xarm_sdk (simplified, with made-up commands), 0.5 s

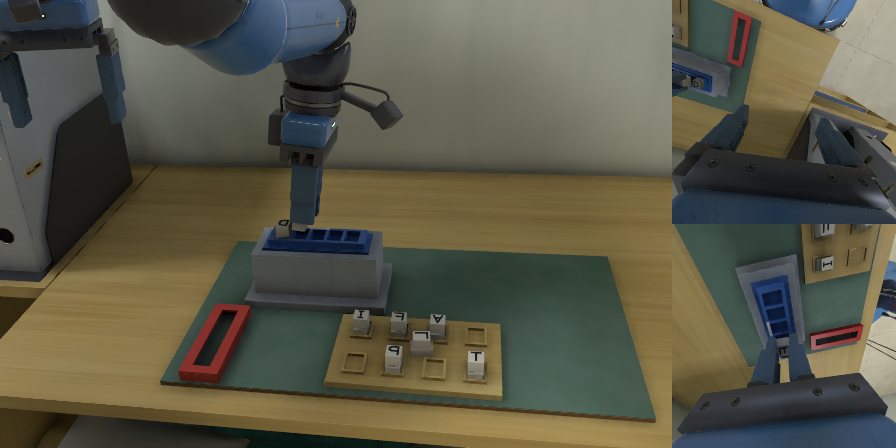R 546 -316 119, -7 13 -99, -98 16 9, 17. L 527 -71 258, 0 0 -100, 0 100 0, 94. Camera -232 -375 518, 88 3 -48, 0 -100 -5
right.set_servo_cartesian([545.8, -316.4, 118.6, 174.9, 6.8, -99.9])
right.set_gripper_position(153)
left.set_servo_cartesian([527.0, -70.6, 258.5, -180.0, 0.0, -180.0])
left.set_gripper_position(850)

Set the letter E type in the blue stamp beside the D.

right.set_servo_cartesian([547.0, -315.4, 115.1, 175.1, 6.9, -99.9])
right.set_gripper_position(108)
left.set_servo_cartesian([526.7, -71.0, 258.6, -180.0, 0.0, -180.0])
